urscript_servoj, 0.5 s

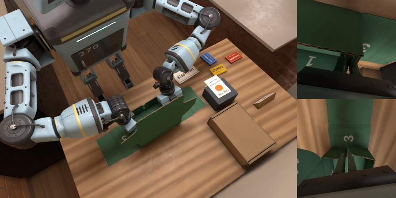R joints 108 29 -100 108 75 -78 -17, 459 -91 855, 10 2 -99, -98 -16 -10, 9. L joints 98 39 -103 118 35 -72 87, 496 141 813, 53 -4 -85, 9 100 0, 16. Torso joints 425. Base. Camera 765 -144 1668, -42 23 -88, 57 82 -6
servoj([1.8931, 0.5037, -1.7392, 1.8901, 1.3136, -1.3608, -0.3034]) # right
rq_move(234) # right
servoj([1.7135, 0.6841, -1.7937, 2.0509, 0.6034, -1.2515, 1.5175]) # left
rq_move(218) # left
set_torso([0.425])
set_base([0.000, 0.000, 0.0000])

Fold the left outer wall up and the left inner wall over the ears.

servoj([1.8885, 0.5017, -1.7437, 1.8810, 1.3118, -1.3592, -0.3039]) # right
rq_move(231) # right
servoj([1.9030, 0.7920, -1.6902, 2.1708, 0.9665, -1.3346, 1.3905]) # left
rq_move(192) # left
set_torso([0.424])
set_base([0.000, 0.000, 0.0002])
